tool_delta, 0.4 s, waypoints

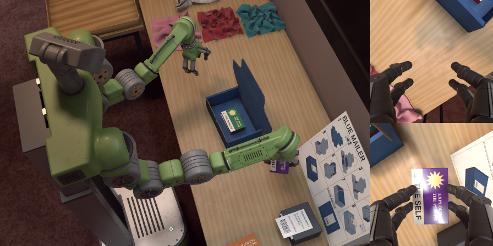R 234 1514 697, 6 98 18, 98 -3 -18, 50, tips 19 -33 146, 18 32 146, -18 38 146, -18 -41 146. L -79 1495 1161, 14 99 5, -50 11 -86, 69, tips 19 43 146, 18 -43 146, -18 -43 147, -18 43 147. Base. Camera 2398, -8 86 50, 100 9 0

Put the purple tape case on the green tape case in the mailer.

R516391493501501455485t500514496i500474493m500469492r500534492 L500501500500500500501t500500500i500500500m500500500r500501500 B500500500
